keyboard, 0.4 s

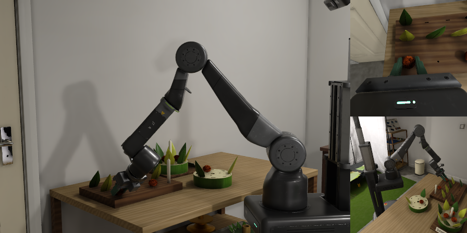R -214 483 1644, -52 64 57, 74 0 68, 34. Base. Camera 533, 0 13 99, 100 1 0

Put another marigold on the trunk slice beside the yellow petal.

> r6 x2
